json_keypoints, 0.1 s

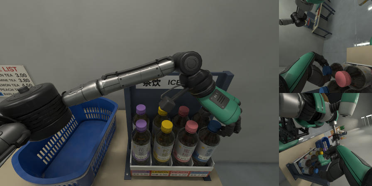R 301 -321 502, 40 13 -91, -29 96 1, 45, tips 15 17 124, 24 77 125, 6 77 125, -10 40 66, -22 39 59. L 392 -223 299, 29 -29 -91, 71 70 0, 25, tips 16 -26 124, 24 -66 125, 7 -66 126, -10 -43 56, -22 -42 51. Base. Head 0 28. Camera 149 -1 591, 82 0 -58, 0 -100 0
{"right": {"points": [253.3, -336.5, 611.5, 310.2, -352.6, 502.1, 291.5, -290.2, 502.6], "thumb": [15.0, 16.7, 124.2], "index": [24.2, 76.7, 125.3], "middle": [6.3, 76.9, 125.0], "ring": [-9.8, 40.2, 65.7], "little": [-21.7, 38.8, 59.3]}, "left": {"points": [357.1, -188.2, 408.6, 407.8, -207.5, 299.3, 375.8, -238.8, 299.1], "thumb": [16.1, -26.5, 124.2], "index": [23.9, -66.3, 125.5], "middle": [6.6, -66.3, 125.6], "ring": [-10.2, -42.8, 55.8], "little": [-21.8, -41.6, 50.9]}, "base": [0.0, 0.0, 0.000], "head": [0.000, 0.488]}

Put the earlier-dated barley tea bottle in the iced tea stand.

{"right": {"points": [252.8, -336.2, 611.7, 309.8, -352.5, 502.3, 291.0, -289.8, 502.8], "thumb": [15.2, 17.2, 124.3], "index": [24.2, 76.8, 125.3], "middle": [6.3, 76.4, 125.0], "ring": [-9.9, 40.2, 66.2], "little": [-21.0, 38.8, 58.5]}, "left": {"points": [356.3, -188.3, 405.2, 401.9, -212.6, 295.9, 380.1, -234.0, 295.8], "thumb": [16.1, -33.5, 122.2], "index": [23.9, -63.3, 124.5], "middle": [6.6, -62.3, 123.6], "ring": [-10.4, -43.0, 55.5], "little": [-21.4, -41.6, 50.9]}, "base": [-0.1, -0.1, 0.000]}
